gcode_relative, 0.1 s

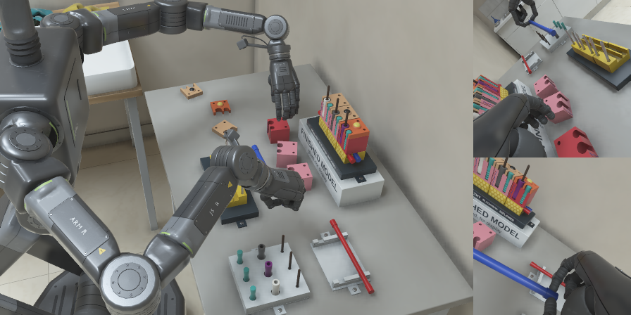R 538 -181 158, 8 7 -99, 98 18 10, 2, tips 18 34 106, 20 57 108, 6 45 63, -10 42 56, -22 41 52. L 577 237 113, 1 -1 -100, -10 100 -1, 72, tips 15 -3 124, 21 -90 125, 4 -91 126, -13 -91 121, -28 -91 108. Base. Camera 381 -965 1037, 5 73 -68, 100 -7 -1

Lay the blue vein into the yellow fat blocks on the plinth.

T1 G91 G1 X-17.9 Y21.2 Z1.4 A0.3 B1.5 C-0.1 S0.0
T2 G91 G1 X0.0 Y0.0 Z0.0 A0.0 B0.0 C0.0 S72.1
